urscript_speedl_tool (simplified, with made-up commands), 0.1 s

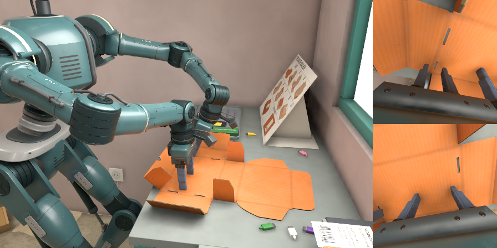R -5 504 825, 6 100 -1, -25 0 -97, 76. L 24 488 982, -33 94 9, -24 0 -97, 32. Base. Camera 519, 0 37 93, 100 1 0

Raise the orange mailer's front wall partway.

right: speedl(in_tool([0.000, 0.000, 0.000, 0.00, 0.00, 0.00]), a=5)
right: rq_move(78)
left: speedl(in_tool([0.000, 0.000, 0.000, 0.00, 0.00, 0.00]), a=5)
left: rq_move(180)
set_base([0.000, 0.000, 0.00])
